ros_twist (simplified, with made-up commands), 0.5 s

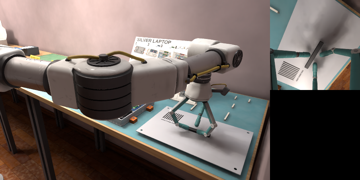R 478 -662 5, 0 0 -100, -100 5 0, 33, tips 0 -23 168, 20 12 167, -20 11 167. Base. Camera -113 -816 418, 76 52 -39, 56 -83 -1

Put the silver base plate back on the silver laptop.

twist: {linear: {x: 0.000, y: 0.000, z: -0.021}, angular: {x: 0.00, y: 0.00, z: 0.00}}
gripper: {position: 0.034}
thumb: {thumb_x: 0.000, thumb_y: 0.000, thumb_z: 0.000}
index: {index_x: 0.000, index_y: 0.000, index_z: 0.000}
middle: {middle_x: 0.000, middle_y: 0.000, middle_z: 0.000}
cmd_vel: {linear: {x: 0.000, y: 0.000}, angular: {z: 0.000}}
